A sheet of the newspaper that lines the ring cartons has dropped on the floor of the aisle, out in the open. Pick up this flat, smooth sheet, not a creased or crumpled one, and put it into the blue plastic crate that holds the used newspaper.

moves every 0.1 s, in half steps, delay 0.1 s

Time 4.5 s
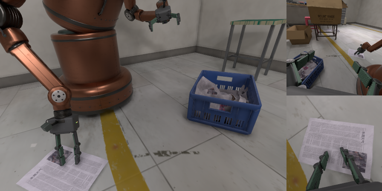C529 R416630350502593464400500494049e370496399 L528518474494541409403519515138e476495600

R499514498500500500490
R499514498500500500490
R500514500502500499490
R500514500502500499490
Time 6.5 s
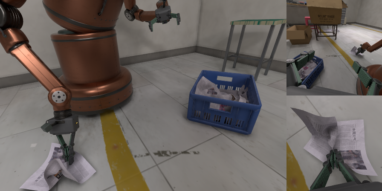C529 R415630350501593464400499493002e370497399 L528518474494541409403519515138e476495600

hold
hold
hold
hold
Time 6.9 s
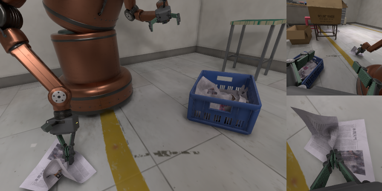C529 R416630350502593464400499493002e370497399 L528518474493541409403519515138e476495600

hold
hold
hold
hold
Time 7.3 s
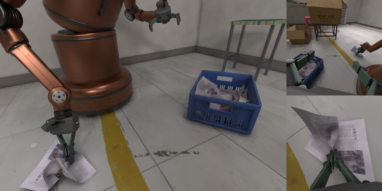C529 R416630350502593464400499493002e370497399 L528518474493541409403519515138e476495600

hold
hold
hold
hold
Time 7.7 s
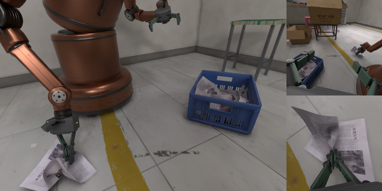C529 R416630351502593464400499493002e370497399 L528518474493541409403519515138e476495600

hold
hold
hold
hold
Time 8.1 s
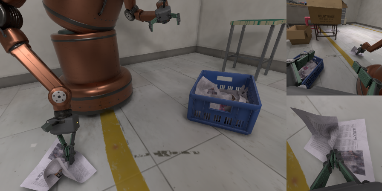C529 R416630351502593464400499494002e370497399 L528518474493541409403519515138e476495600

hold
R500510496499500498500
hold
hold
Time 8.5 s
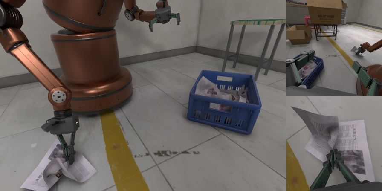C529 R416630351502593464400500494002e370497399 L528518474493541409403519515138e476495600

hold
hold
hold
hold
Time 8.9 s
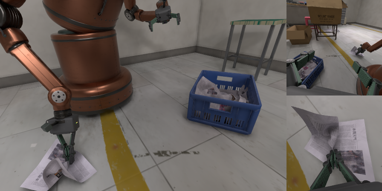C529 R416630351502593464400500494002e370497399 L528518474494541409403519515138e476495600

hold
hold
hold
hold
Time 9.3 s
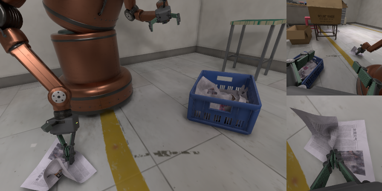C529 R416630351502593464400500494002e370497399 L528518474494541409403519515138e476495600

hold
hold
hold
hold
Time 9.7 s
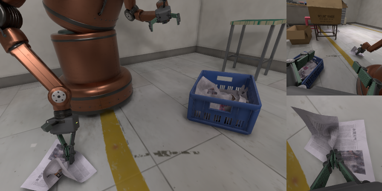C529 R416630351502593464400500494002e370497398 L528518474493541409403519515138e476495600

hold
R501488497
R501466497
R504434498e461462492
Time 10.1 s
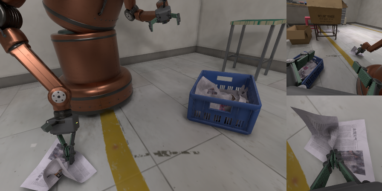C529 R416630350502593464400500494002e370497398 L528518474493541409403519515138e476495600

R506412504e450448488
R520396510e449444486
R534390515
R543394522
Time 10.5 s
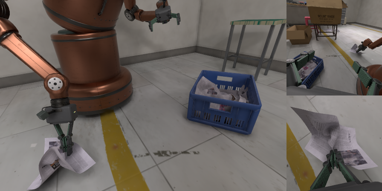C529 R418615351502593464400500494002e363489396 L528518474494541409403519515138e476495600

R545406521
R532438516
R518468509
hold
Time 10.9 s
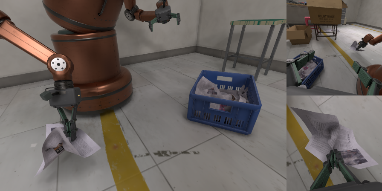C529 R425601354502593464400500494002e358482394 L528518474494541409403519515138e476495600

hold
hold
R532484516500492500500
R566470531500484500500
R599456546497476499500
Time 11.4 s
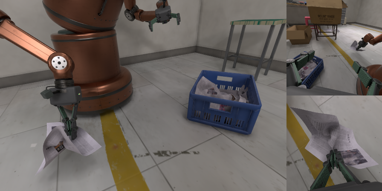C529 R426600355503593464400500493002e358482393 L528518474494541409403519515138e477495600

R609452553497472499500e529526486
R615450556497470499500e535532486
R615448556497470499500e542536482
R617448555497470499500e549540477
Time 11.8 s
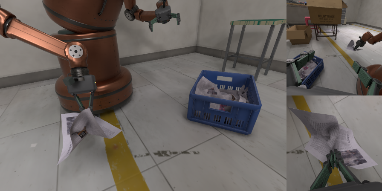C529 R444592363509593463403500478002e362486391 L528518474494541409403519515138e476495600

R617448555497470499500e555542476
R617448555499470498500e560544478
R615448556499470498500
R615448556499470498500
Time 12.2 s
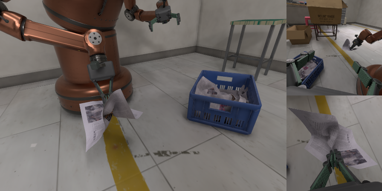C529 R464583373515592464408500461002e371493387 L528518474494541409403519515138e476495600

R618448557499470498500
R617448555499470498500
R617450555499472498500
R617452555499472498500
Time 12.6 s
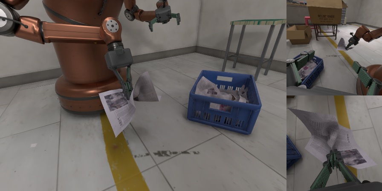C529 R484574382522591466417500445002e384501383 L528518474494541409403519515138e476495600

R619458559499470498500e607548496
R620466558499470498500e613544500
R623472559499470498500e616540503
R623482559499470498500e619532504
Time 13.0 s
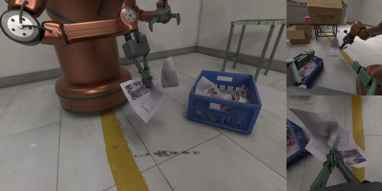C529 R504566392529591470427500431002e402509382 L528518474494541409403519515138e476495600

R626488560499470498500
R624496561499470498500
R626496560498470496500
R624498561500470496500
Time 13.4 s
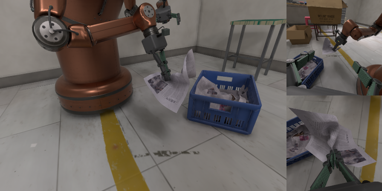C529 R523564401533590474439500421002e423515383 L528518474494541409403519515138e476495600

R624498561501470497500
R624498561501470497500e610496517
R624498561501470497500e610492521
R624498561500470496500e606488523
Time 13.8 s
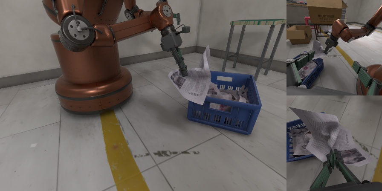C529 R547564413539590480455500411002e444515385 L528518474494541409403519515138e476495600

R624498561500470496500e607482520
R624498561500470496500e606476523
R625498563501470497500e605472526
R624498561503470496500e605466530
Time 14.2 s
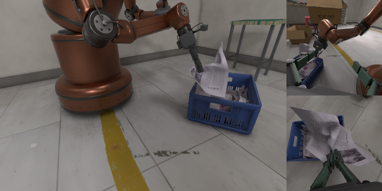C529 R568564424543589487472500404002e463512389 L528518474494541409403519515138e476495600

R624504561503470496500e602462534
R618522557502470495500e593460538
R606548552500470496500e583464545
R578582538500470496500e558474543
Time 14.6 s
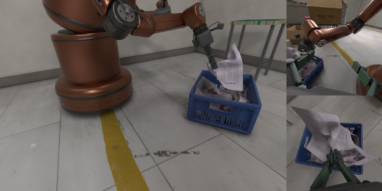C529 R590565434546589495489500401002e481506395 L528518474494541409403519515138e476495600

R550608525500470496500
R523622511503478496500
R506622504503486496500
R499612498
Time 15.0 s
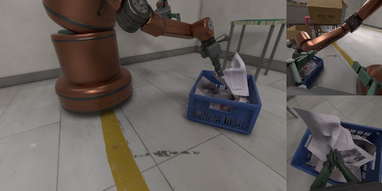C529 R601581440547588503506500400002e490502403 L528518474494541409403519515138e476495600

R495600498
R496584500
R496566500
R497540499
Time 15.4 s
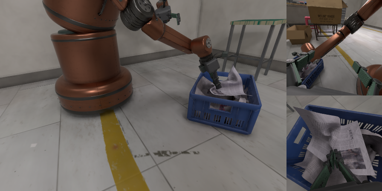C529 R601599440548588505508501400002e493501413 L528518474494541409403519515138e476495600

R497520499
hold
hold
hold
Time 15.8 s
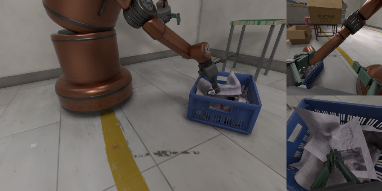C529 R601604439548587505508501400002e495499419 L528518474493541409403519515138e476495600

R500500500500500500529
hold
hold
hold
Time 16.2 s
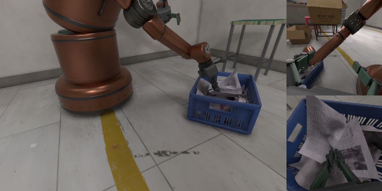C529 R601604439548587505508501400007e495499419 L528518474493541409403519515138e476495600

hold
hold
R497494499500500500540
R496474500500500500540
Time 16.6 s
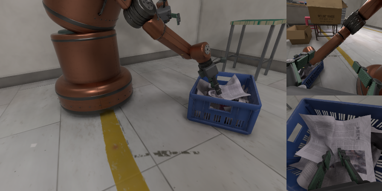C529 R601604440548587505508501400031e495499419 L528518474494541409403519515138e476495600

R490450498500500500540
R486420498500500500540
R479400497500500500540
R474386497500500500540e455518419
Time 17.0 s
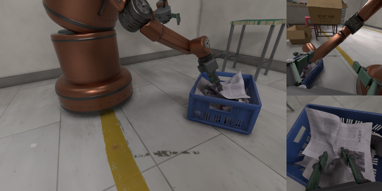C529 R599595439548587505508501400058e491502410 L528518474493541409403519515138e476495600

R470380497500500500540e458512429
R463380497500500500533e464508437
R463380496e470502441
R463388496e477500451
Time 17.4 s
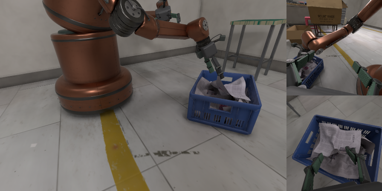C529 R594575439549587505508501400093e484505397 L528518474493541409403519515138e476495600

R467400496e484498461
R477432498
hold
R496490500
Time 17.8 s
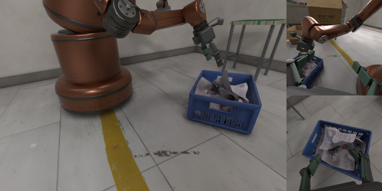C529 R588559438549587505508501400104e480505390 L528518474493541409403519515138e476495600

hold
hold
hold
hold
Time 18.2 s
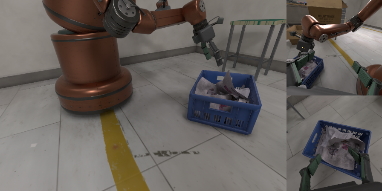C529 R588559438549587505508501400104e480505389 L528518474494541409403519515138e476495600

hold
hold
R500500500
hold
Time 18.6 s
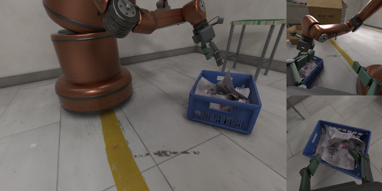C529 R588559438549587505508501400104e480505389 L528518474493541409403519515138e476495600

hold
hold
hold
hold
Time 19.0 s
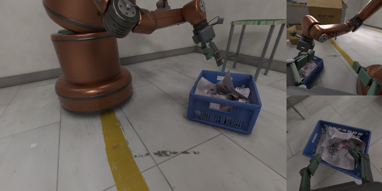C529 R588559438549587505508501400104e480505389 L528518474493541409403519515138e476495600

done
